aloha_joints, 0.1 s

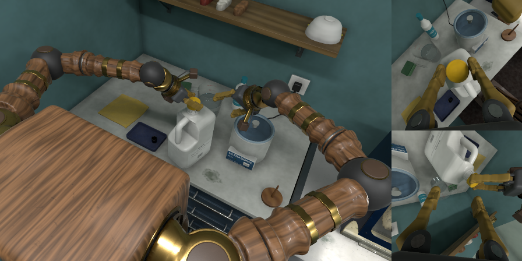R joints 100 40 77 96 -68 -41 41, 553 -64 335, 24 65 -72, -18 76 62, 68. L joints 81 37 95 109 53 58 45, 554 54 293, 56 -40 -73, -57 -82 1, 46. Torso joints 615. Camera -82 -253 938, 60 27 -75, 48 -87 7
[1.415, 0.649, 1.650, 1.907, 0.926, 1.004, 0.792, 0.46, 1.743, 0.697, 1.350, 1.672, -1.187, -0.711, 0.714, 0.68, 0.615]

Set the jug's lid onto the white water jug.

[1.402, 0.650, 1.643, 1.911, 0.897, 0.997, 0.803, 0.37, 1.743, 0.697, 1.350, 1.672, -1.188, -0.711, 0.715, 0.68, 0.615]
